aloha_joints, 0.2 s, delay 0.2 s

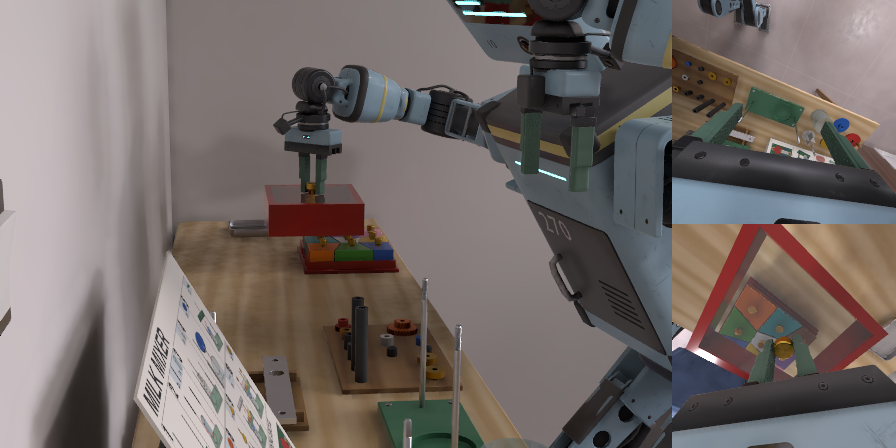R joints 100 91 -56 102 -87 103 -30, 397 -560 156, 0 -1 -100, 66 -75 1, 25. L joints 28 118 37 115 -50 104 -140, 346 365 338, 0 0 -100, 0 100 0, 110. Torso joints 354. Base. Camera 913 1430 537, -27 -94 -22, -96 27 1
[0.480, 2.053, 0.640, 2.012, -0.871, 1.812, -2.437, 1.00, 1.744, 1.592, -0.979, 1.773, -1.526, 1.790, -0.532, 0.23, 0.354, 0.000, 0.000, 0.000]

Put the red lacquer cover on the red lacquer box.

[0.478, 2.053, 0.639, 2.014, -0.873, 1.809, -2.437, 1.00, 1.787, 1.814, -1.087, 2.004, -1.429, 1.697, -0.502, 0.00, 0.356, 0.000, 0.000, 0.000]
